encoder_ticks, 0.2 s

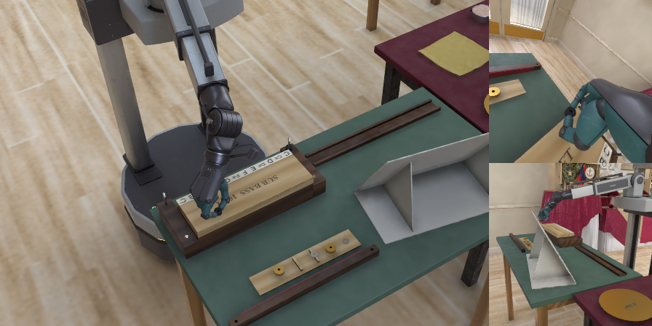R joints 12 78 150 -32 -52 69, 741 -208 119, 13 5 -99, 44 -90 2, 1, tips 18 32 104, 19 63 105, 7 33 75, -8 30 69, -17 30 61. Torso joints 696. Base. Camera 1715 -570 1334, -64 29 -71, 48 88 -7
2180,2934,150,1682,1455,2834,1,18,32,104,19,63,105,7,33,75,-8,30,69,-17,30,61,696,0,0,2048

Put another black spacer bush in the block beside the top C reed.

2190,2937,138,1680,1449,2840,0,18,34,103,19,60,104,7,33,75,-9,30,67,-16,31,62,696,0,0,2048
